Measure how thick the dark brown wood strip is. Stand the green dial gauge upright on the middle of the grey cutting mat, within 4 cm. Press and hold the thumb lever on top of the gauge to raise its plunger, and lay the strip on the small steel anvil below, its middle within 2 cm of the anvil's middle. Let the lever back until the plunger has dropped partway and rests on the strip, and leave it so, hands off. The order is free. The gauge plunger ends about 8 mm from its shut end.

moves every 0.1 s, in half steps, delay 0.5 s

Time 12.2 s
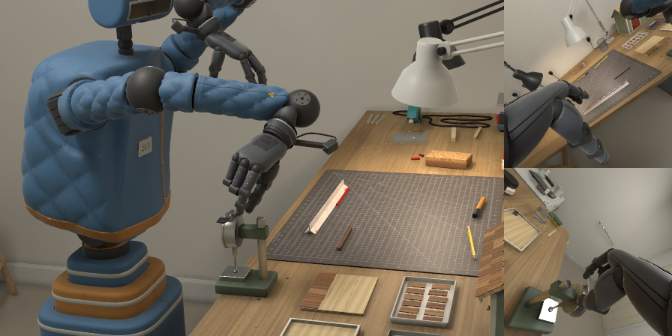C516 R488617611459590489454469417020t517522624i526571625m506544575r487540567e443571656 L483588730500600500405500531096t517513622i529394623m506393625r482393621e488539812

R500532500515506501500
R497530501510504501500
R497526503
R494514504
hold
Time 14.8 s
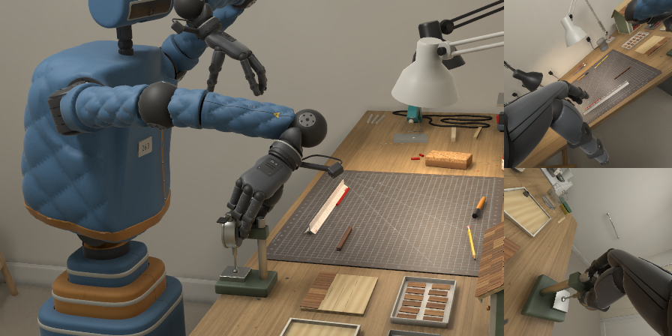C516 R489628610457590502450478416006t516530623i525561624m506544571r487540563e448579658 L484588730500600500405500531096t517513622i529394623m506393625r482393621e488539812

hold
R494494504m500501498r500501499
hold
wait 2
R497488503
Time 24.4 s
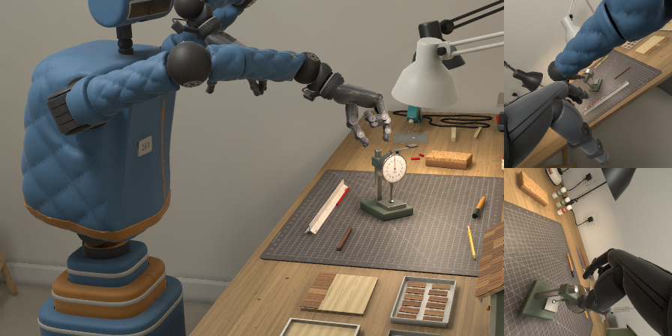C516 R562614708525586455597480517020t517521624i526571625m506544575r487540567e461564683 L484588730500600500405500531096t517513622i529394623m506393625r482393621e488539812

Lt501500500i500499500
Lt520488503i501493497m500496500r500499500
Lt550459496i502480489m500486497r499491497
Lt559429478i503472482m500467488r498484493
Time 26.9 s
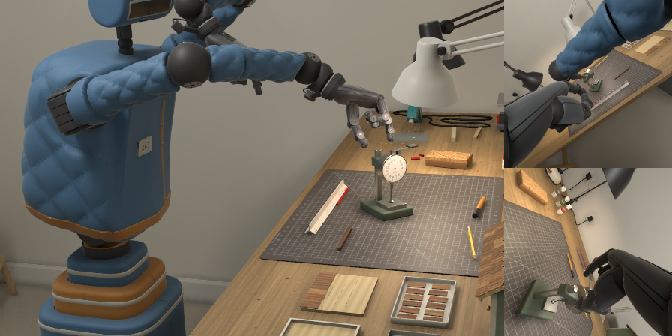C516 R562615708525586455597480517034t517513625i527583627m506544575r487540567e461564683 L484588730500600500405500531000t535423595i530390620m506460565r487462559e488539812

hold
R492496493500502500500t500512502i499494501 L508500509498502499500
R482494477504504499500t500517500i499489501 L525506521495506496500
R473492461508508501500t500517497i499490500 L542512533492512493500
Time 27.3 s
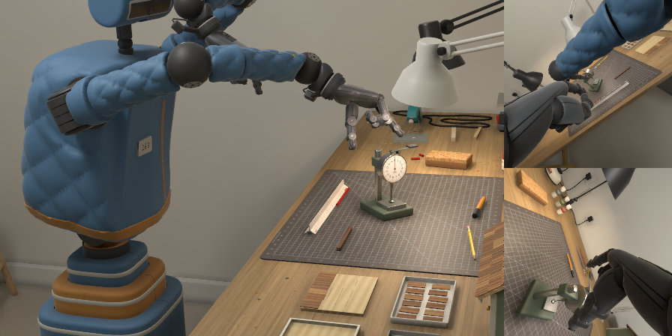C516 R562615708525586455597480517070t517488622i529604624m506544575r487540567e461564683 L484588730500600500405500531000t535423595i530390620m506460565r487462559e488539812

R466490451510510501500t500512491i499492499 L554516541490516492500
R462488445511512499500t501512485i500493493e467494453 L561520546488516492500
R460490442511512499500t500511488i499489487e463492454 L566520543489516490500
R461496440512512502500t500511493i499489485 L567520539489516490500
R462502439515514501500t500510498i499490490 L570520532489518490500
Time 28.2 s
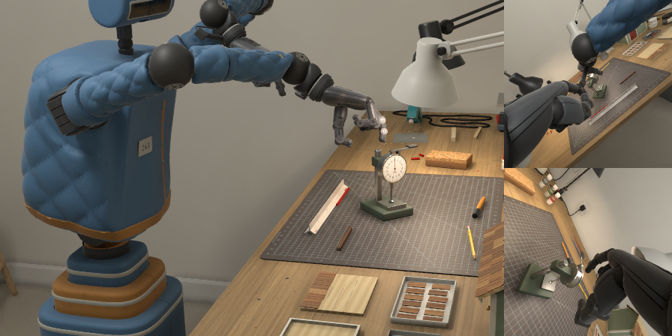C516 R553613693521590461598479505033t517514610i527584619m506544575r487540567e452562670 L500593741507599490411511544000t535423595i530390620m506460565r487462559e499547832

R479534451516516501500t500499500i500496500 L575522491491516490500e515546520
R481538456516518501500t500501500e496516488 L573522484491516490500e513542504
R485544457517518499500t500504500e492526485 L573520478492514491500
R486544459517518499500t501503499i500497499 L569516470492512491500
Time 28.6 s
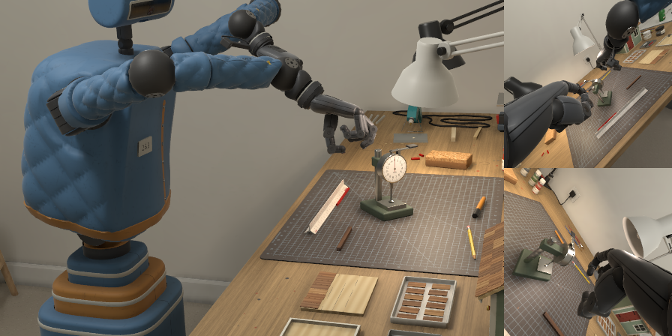C516 R545615680517594470597480491016t517526608i526571609m506544575r487540567e444564659 L517598746512597480419522554000t535423595i530390620m506460565r487462559e504557847

R486548459518516502500t500501500i500499500 L565520463492512493500
R488544460517516499500t500500499i500498499 L565516458492512493500
R487548462517518499500t500501500i500501500 L561514457494510494500e511518447
R488548460516518501500t500501500 L560514455494510494500
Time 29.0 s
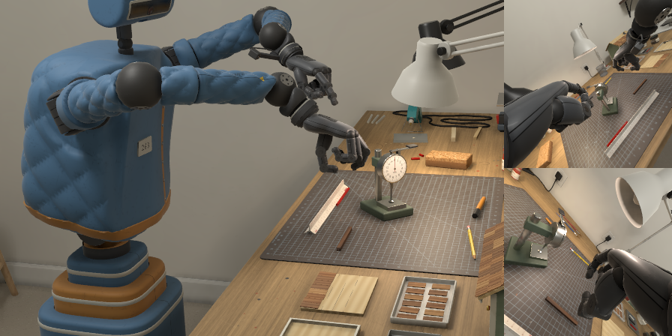C516 R540624669512597481595483475014t517524608i526565609m506544575r487540567e439568653 L534604744515595472428530562000t535423595i530390620m506460565r487462559e506567852

R487546462516516501500 L560514453494510492500
R489544465516516501500 L562518453496510492500
R491536470513514500500 L560514455496510494500
R492526478509510499500 L557512456494510494500
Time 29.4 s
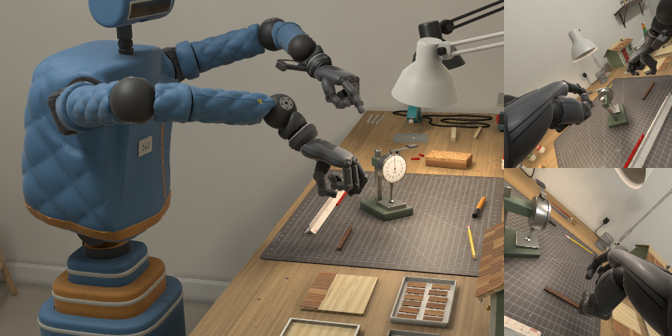C516 R538634660511599493591487461010t517527608i525563609m506544575r487540567e436575649 L550609736517592465436537567000t535423595i530390620m506460565r487462559e510574846

R494514487506506500500 L549510462494508494500
R495504496 L537508470495506496500
L520504484497504497500
L506502496
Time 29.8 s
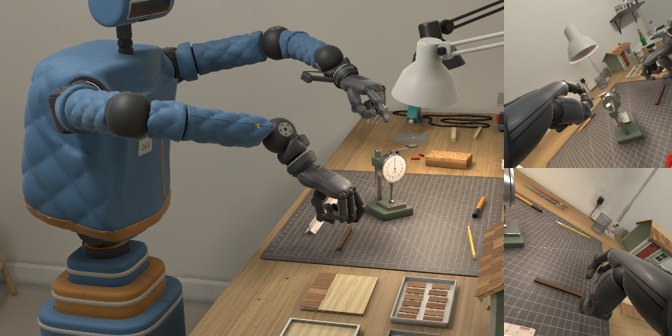C516 R536646652509599505585494448010t518528608i526564609m506544575r487540567e434581647 L564613725518590461444542571000t535423595i530390620m506460565r487462559e511578833

hold
hold
hold
hold
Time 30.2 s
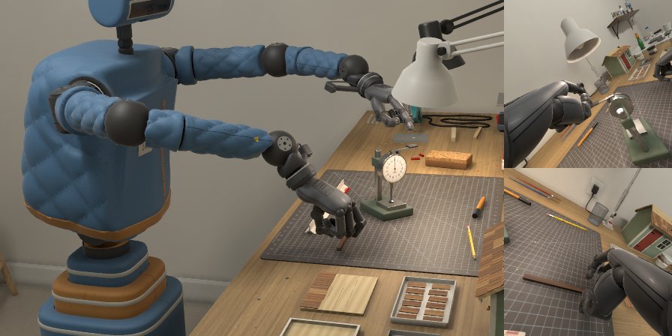C516 R535650648510599510583497444010t518528608i526564609m506544575r487540567e433584646 L576616716519588457450546573000t535423595i530390620m506460565r487462559e510588818

hold
R499496504 L492494506
L492492506
R499496504 L494494506
hold
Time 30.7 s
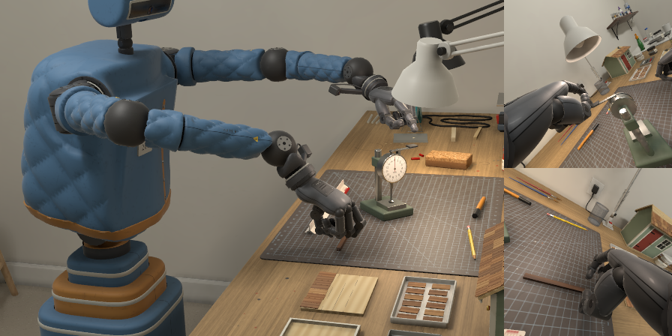C516 R535650648510599509583497444010t518528608i526564609m506544575r487540567e433584646 L577617715519588456451547573000t535423595i530390620m506460565r487462559e510589816

hold
R500514500501502498500
R501530498501504498500e515514507
R498532499e516512508
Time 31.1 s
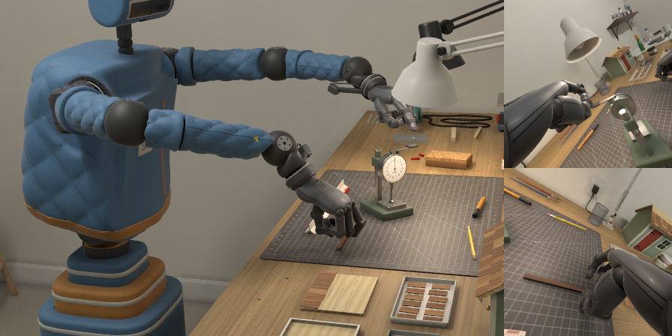C516 R535650648510599509583497444010t518528608i526564609m506544575r487540567e433584646 L577616715519588456451547573000t535423595i530390620m506460565r487462559e510589817

R499522502
R497512503
hold
hold
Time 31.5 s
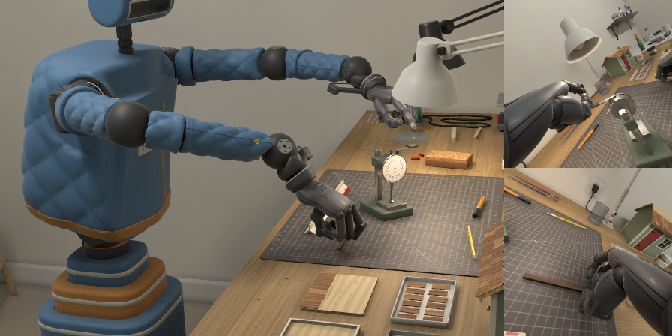C516 R535653648510599510582497443010t518528608i526564609m506544575r487540567e433585646 L576616716519588456451547573000t535423595i530390620m506460565r487462559e510589817

hold
Rt500502501i500498500
Rt500504501i500495500
hold
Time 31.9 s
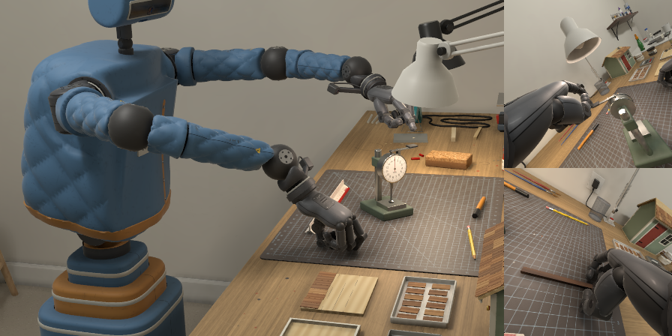C516 R535657648511599510582497442009t518529607i526564609m506544575r487540567e435587647 L576616716519588456451547573000t535423595i530390620m506460565r487462559e510589817

Ri500495500
Ri500495500
Rt500502500i500495500
Rt500503500i500495500
Rt500503500i500495500
Rt500501501i500500501
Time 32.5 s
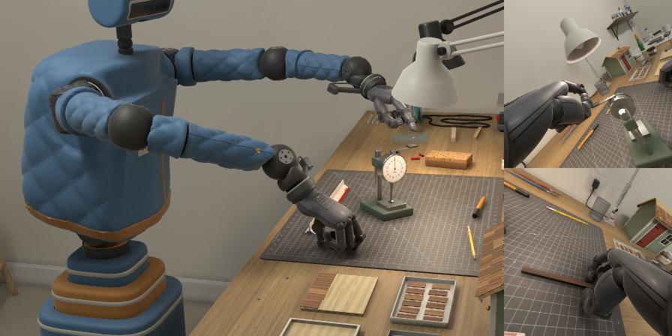C516 R535657648511599510582497442005t518531607i525560609m506544575r487540567e435587647 L576616716519588456451547573000t535423595i530390620m506460565r487462559e510589817

Rt500501500i500499499
Rt500503498i500497497m500500497r500500498
Rt501505498i500494496r500500497
Ri500495497m500500497
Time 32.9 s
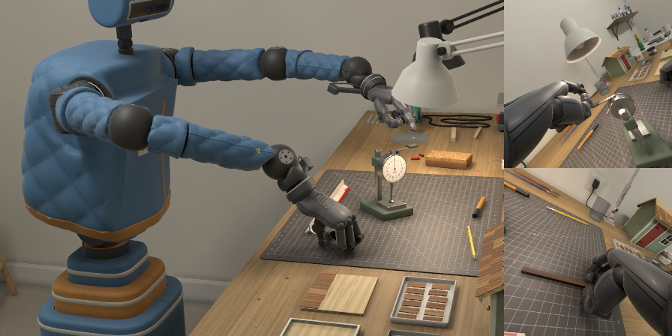C516 R535657648511599510582497442000t518533607i525555609m506544575r487540567e435587647 L576616716519588456451547573000t535423595i530390620m506460565r487462559e510589817

R497494501t501506499i500495498m500500497r500500497
R497486501m500500497r500500497
R499474502i499494497m500500497
R499466504t500505498m500500497r500500497
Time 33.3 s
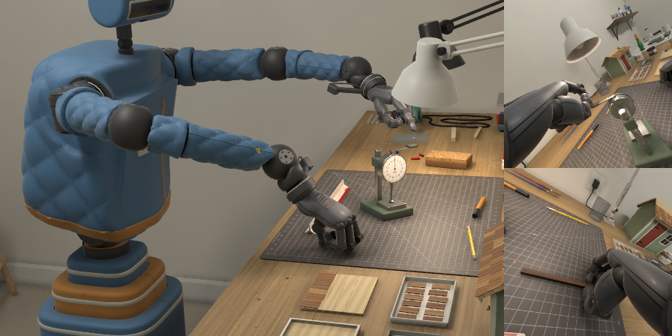C516 R535657648511599510582497442000t518533607i525554609m506544575r487540566e435587647 L576616716519588456451547573000t535423595i530390620m506460565r487462559e510589817

R497464503t500503499i500496498m500500497
R497464501m500500497r500501498
R497476501t501502499i500497498m500500499
Rr500501500
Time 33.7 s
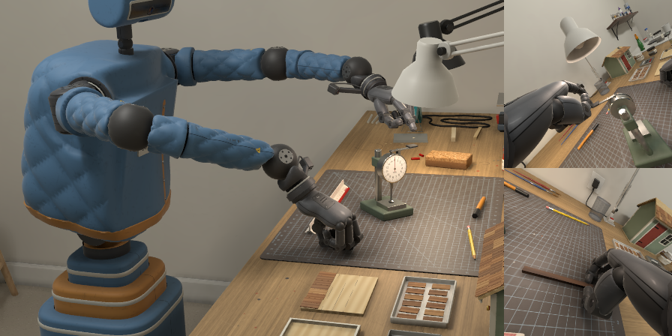C516 R535656648511599510582497442000t518534607i525553609m506544570r487540562e434586647 L577616715519588456451547573000t535423595i530390620m506460565r487462559e510589817

Rm500500501
hold
R503494505 L495500503
R525492521500504500500 L497516503
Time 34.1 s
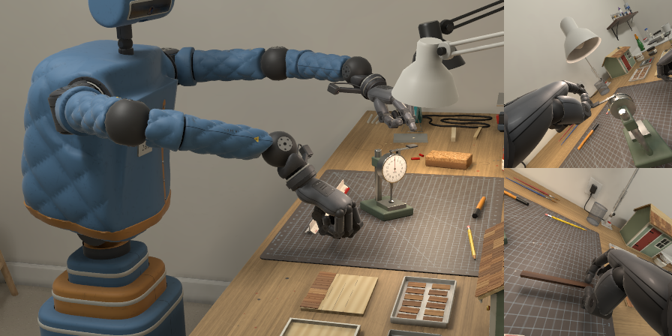C516 R535649648511599510582497442000t517534607i524553609m506544566r487541559e433584646 L576616715519588456451547573000t535423595i530390620m506460565r487462559e510589817

R549490536500510500500 L497532501
R568488550500514500500e578500558 L499534502
R576486555503516499500e586504571 L495526503
R579482560503514499500t501503499m500500501r500500501e585512581 L492522504500500500500
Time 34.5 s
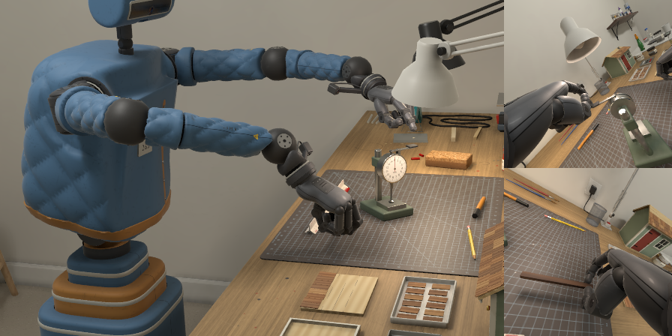C516 R535649648511599510582497442000t517534607i524553609m506544567r487541559e433583646 L577616715519588456451547573000t535423595i530390620m506460565r487462559e510589817

R575488565501514498500e581520591 L494520504
R566494573501512498500t501504498i500496498m500501500r500501500e571520596 L493520502
R552502579501508498500t501505498m500501498r500500499 L489518501
R533506570t501504499r500501498 L487518500
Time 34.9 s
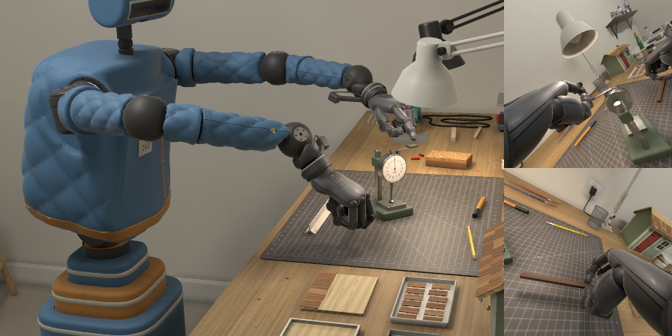C516 R545647654511599510578497437000t517534607i524553609m506544567r487542559e443583653 L577622715519588456451547573000t535423595i530390620m506460565r487462559e510592816

R519508555t501503499i500497498m500500499r500500499 L489514501e501506492
R507502530m500499501 L492506499i500501501
Rr500499501 L494498500
Ri500497499 Li500502501
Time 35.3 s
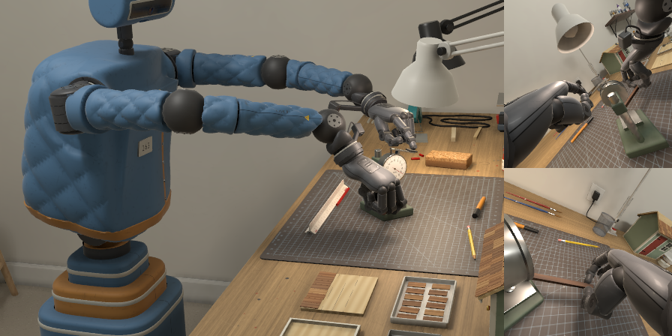C516 R561645666513599510571498430000t517534607i524553609m506544568r487542560e460585671 L577627715519588456451547573000t535423595i530389620m506460565r487462559e510595817

L493498502i500501500
Li500500499
Li500501500
L493498502
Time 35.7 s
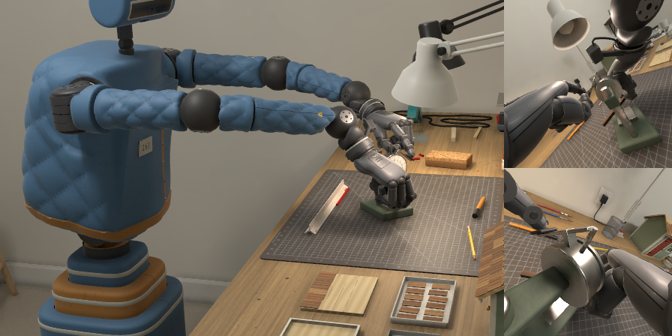C516 R568647680513599510570498428000t517534607i524553609m506545566r487542558e466588682 L576631715519588456451547573000t535423595i530389620m506460565r487462559e510595817

R492496497 L492498499i500502501
hold
R496498501
L493498502i500502501
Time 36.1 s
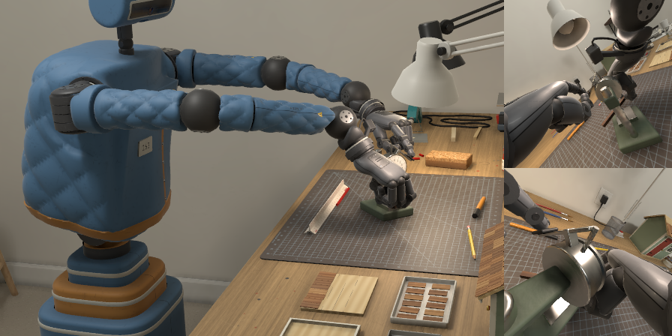C516 R568647680513599510570498428000t517534607i524553609m506544567r487541559e466588682 L575631715519588456450547573000t535423595i530389620m506460565r487462559e510595817

hold
R492498504 Li500503501
R488504511500498500500
R483506513
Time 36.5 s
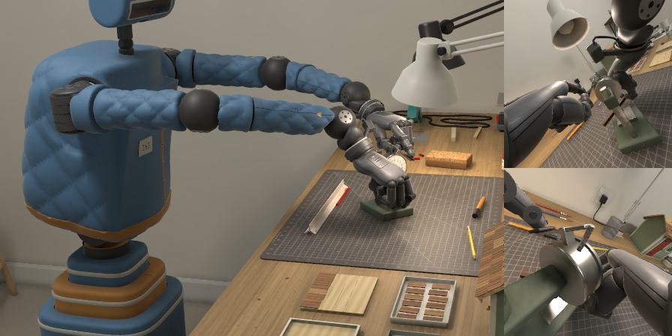C516 R568647680514599510570498428000t517534607i524553609m506544567r487541559e466588681 L575631714519588456450547573000t535423595i530389620m506460565r487462559e510595817

R479502512
R478498508
R483496507
R488498504 Li500503501
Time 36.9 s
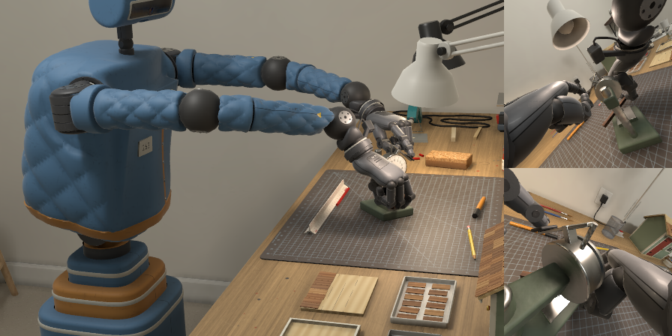C516 R567648680513599510570498428000t517534607i524553609m506544567r487541559e466588681 L575631714519588456450548573000t535423595i530389620m506460565r487462559e510595817

R493500502
R497502501 L495494503
L497486503
L499480504i500503501
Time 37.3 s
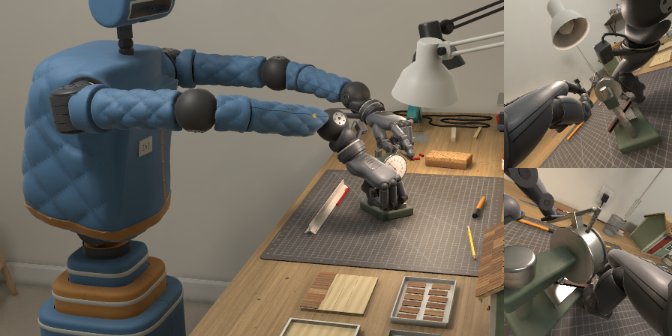C516 R564649682513599510570498429000t517534607i524553609m506544567r487541559e464587677 L575631714519588456450548573000t535423595i530390620m506460565r487462559e510595817

L500476506i500502501
L500476506
L500474506
L499466504i500498499
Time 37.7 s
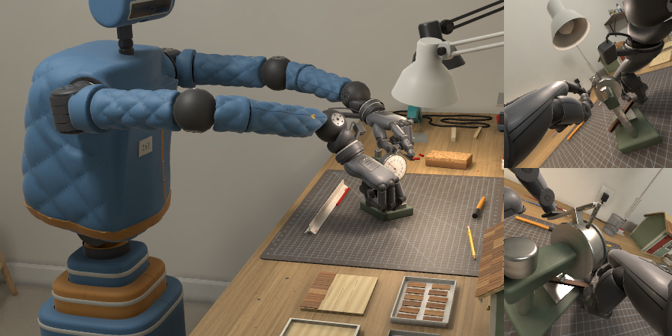C516 R563650683513599510570498429000t517534607i524553609m506544567r487541559e463587676 L575631714519588456450547573000t535423595i530390621m506460565r487462559e510595817

L497458503
L495464503
L495480503
hold
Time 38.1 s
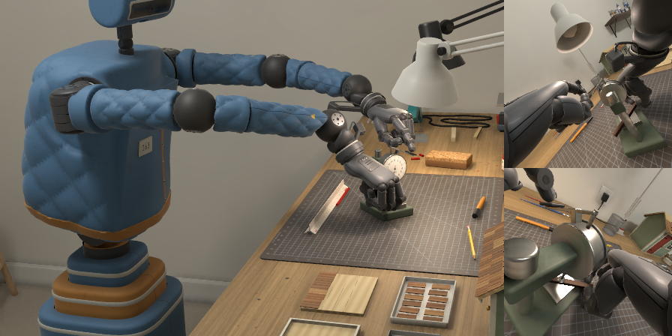C516 R563650683513599510570498429000t517534607i524553609m506544567r487541559e463587676 L576627715519588456451547573000t535423595i529392621m506460565r487462559e510594817

hold
hold
hold
hold
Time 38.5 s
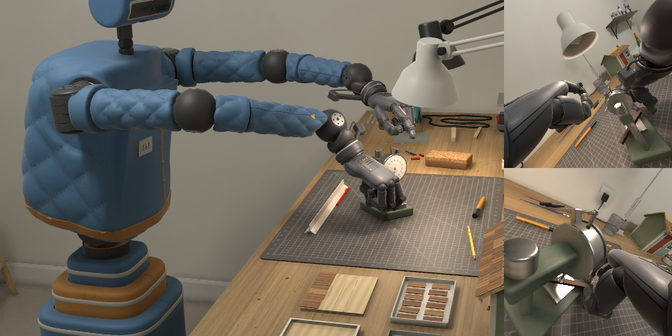C516 R563649683513599510570498429000t517534607i524553609m506544567r487541559e463587676 L577620715519588456451547573000t535423595i529391621m506460565r487462559e510591817

R497498503
hold
hold
hold
Rt501502500i500498499
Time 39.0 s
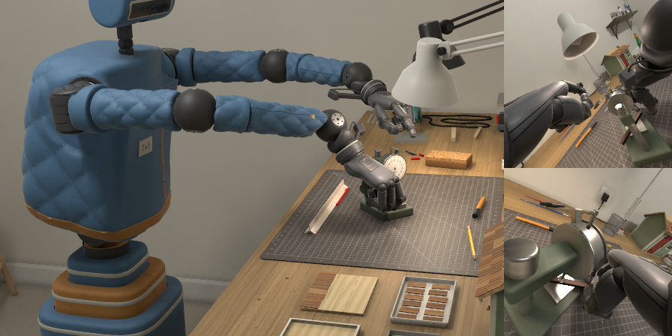C516 R563650683513599510570498429000t517534607i524553609m506544567r487541559e463587676 L577620715519588456451547573000t535423595i529390621m506460565r487462559e510590817

Rt500501500i500499500
Rt500499500i500501500
Rt500498500i500502500
Rt500497500i500502500
Rt500497500i500503500
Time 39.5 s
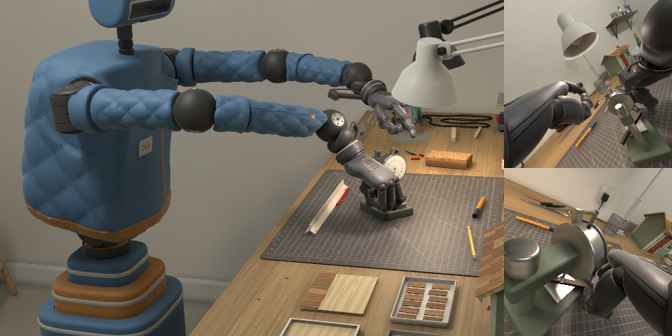C516 R563650683513599510570498429000t517534607i524553609m506544567r487541559e463587676 L577620715519588456451547573000t535423595i529390621m506460565r487462559e510590817

Rt500493501i501509500m500500502r500500502
Rt500495500m500500505r500499504
Rt500498500m500500506r500499505
Rm500500505r500499505
R496496494i500501499m500500503 L497494508
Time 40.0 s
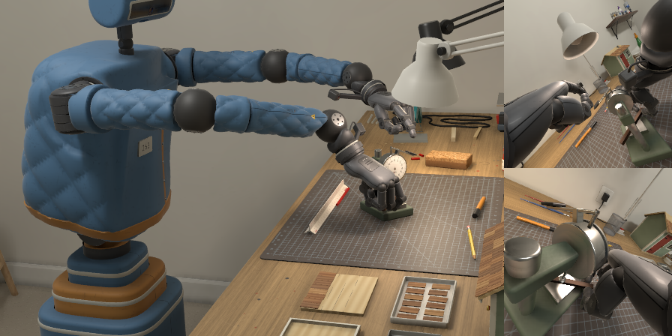C516 R563650683513599510570498429001t517532607i525555610m506544567r487541559e463587677 L577620715519588456451547573000t535423595i529390621m506460565r487462559e510590817

R486494478t500501500m500500502r500500502e493496489 L505488523
R477490461e483490475 L510480539
R472478446 L516476552
R466466438 L520472559
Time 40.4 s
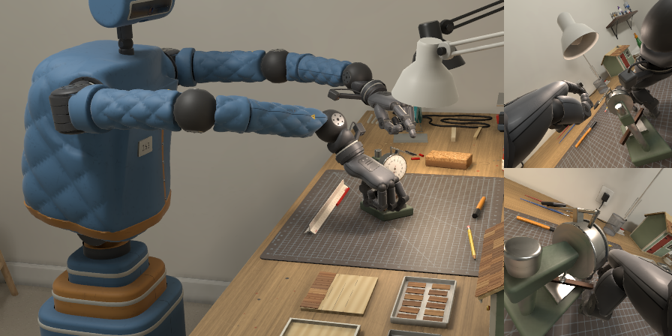C516 R563650683513599510570498429011t517527608i525564610m506544571r487540563e463587677 L577620715519588456451547573000t535423595i529390621m506460565r487462559e510590817

R463454428 L519474561
R462452426 L517474556e504494525
R468458439 L513478544
R476472458 L507484530
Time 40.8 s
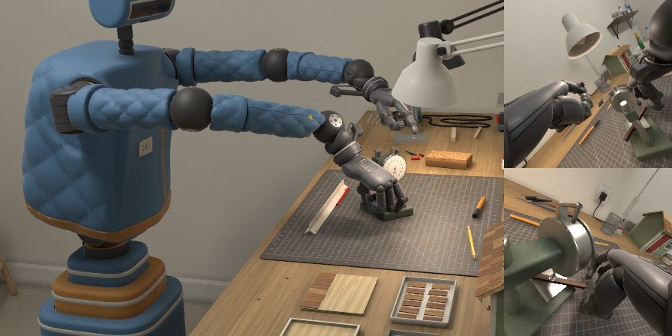C516 R561649678513599510570498429010t517528608i526565609m506544574r487540566e461585673 L579618720519588456451547573000t535423595i529390621m506460565r487462559e511590820

R487486481 L501492515
L498496506
hold
hold
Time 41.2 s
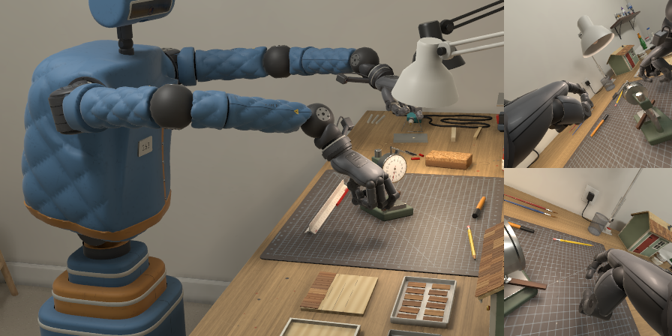C516 R555642665514599510570497429010t517528608i526565609m506544575r487540566e452580662 L583613731519588456450547573000t535423595i529390621m506460565r487462559e512589829

R497496501
hold
L497496501
hold
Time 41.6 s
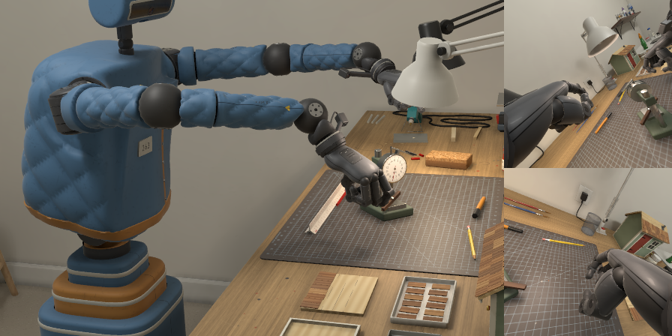C516 R551637657513599510570498429010t517528608i526565609m506544575r487540566e448579658 L585611736519588456451547573000t535423595i529390621m506460565r487462559e512588831

hold
hold
hold
hold
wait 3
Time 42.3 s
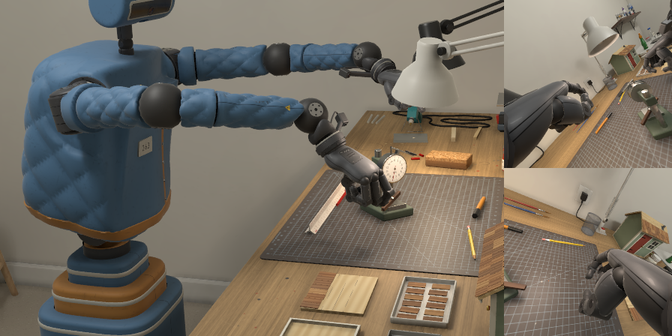C516 R551637657513599510570498429010t517528608i526565609m506544575r487540566e448579658 L585611736519588456451547573000t535423595i529390621m506460565r487462559e512588831

hold
hold
hold
hold
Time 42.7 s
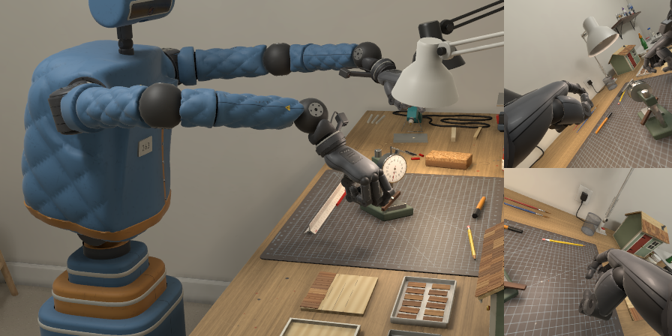C516 R551637657513599510570498429010t517528608i526565609m506544575r487540566e448579658 L585611736519588456451547573000t535423595i529390621m506460565r487462559e512588831

hold
hold
hold
hold
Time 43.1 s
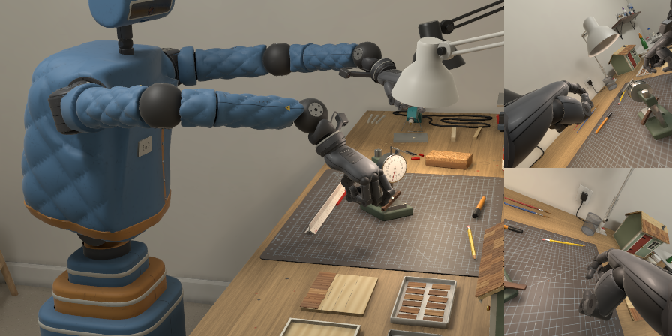C516 R551637657513599510570498429010t517528608i526565609m506544575r487540566e448579658 L585611736519588456451547573000t535423595i529390621m506460565r487462559e512588831

done
